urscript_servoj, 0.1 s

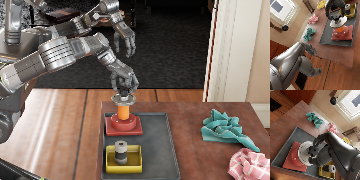R joints 135 24 -112 111 -99 71 -91, 498 -44 190, 0 -1 -100, 100 -2 0, 48, tips 15 15 124, 23 78 125, 6 79 125, -10 40 64, -21 38 57. L joints 91 59 -49 110 91 -87 10, 478 234 240, 0 0 -100, -77 64 0, 56, tips 15 -11 125, 23 -82 126, 6 -82 125, -10 -40 66, -22 -39 59. Torso joints 189. Base. Camera 591 -1507 945, -3 89 -46, 100 4 2
servoj([2.3561, 0.4191, -1.9497, 1.9344, -1.7247, 1.2329, -1.5847]) # right
rq_move(127) # right
set_thumb([0.015, 0.015, 0.124]) # right
set_index([0.023, 0.078, 0.125]) # right
set_middle([0.006, 0.079, 0.125]) # right
set_ring([-0.010, 0.040, 0.064]) # right
set_little([-0.021, 0.038, 0.057]) # right
servoj([1.5851, 1.0378, -0.8610, 1.9267, 1.5888, -1.5100, 0.1761]) # left
rq_move(105) # left
set_thumb([0.015, -0.011, 0.125]) # left
set_index([0.023, -0.082, 0.126]) # left
set_middle([0.006, -0.082, 0.125]) # left
set_ring([-0.010, -0.040, 0.066]) # left
set_little([-0.022, -0.039, 0.059]) # left
set_torso([0.189])
set_base([0.000, 0.000, 0.0000])

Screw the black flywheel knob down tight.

servoj([2.2896, 0.5724, -1.9078, 1.9385, -1.6659, 0.9785, -2.1606]) # right
rq_move(126) # right
set_ring([-0.010, 0.040, 0.065]) # right
set_little([-0.021, 0.038, 0.058]) # right
servoj([1.5855, 1.0387, -0.8602, 1.9262, 1.5898, -1.5107, 0.1749]) # left
set_middle([0.006, -0.083, 0.125]) # left
set_little([-0.021, -0.039, 0.059]) # left
set_base([0.000, 0.000, -0.0001])
